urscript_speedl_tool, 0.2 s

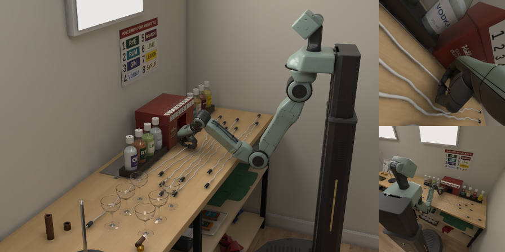R 1 1115 2533, 19 93 33, -80 -5 60, 1, tips 22 40 128, 25 70 130, 8 52 78, -14 50 70. Base. Camera 1125, 0 37 93, 100 0 0

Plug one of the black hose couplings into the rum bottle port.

speedl(in_tool([-0.097, -0.002, -0.067, -0.20, 0.56, 0.27]), a=5)
rq_move(255)
set_thumb([-0.003, -0.034, 0.017])
set_index([-0.007, 0.029, 0.017])
set_middle([0.000, 0.005, -0.008])
set_ring([0.000, 0.000, 0.000])
set_base([0.000, 0.000, 0.00])
